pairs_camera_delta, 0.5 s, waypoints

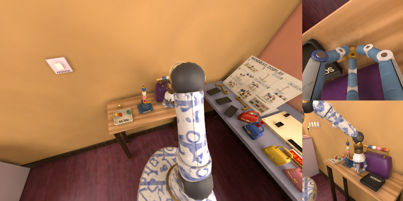R 135 37 824, -1 65 76, -74 -51 43, 16, tips 0 -15 147, 14 8 146, -15 8 146. Camera 675, 0 -66 -76

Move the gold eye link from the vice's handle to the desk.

position x=+0 y=+9 z=+11 rotation rx=+0.2 ry=+0.1 rz=+0.0 grip=-14 thumb thumb_x=+0 thumb_y=+10 thumb_z=-5 index index_x=-12 index_y=-7 index_z=-7 middle middle_x=+13 middle_y=-8 middle_z=-7
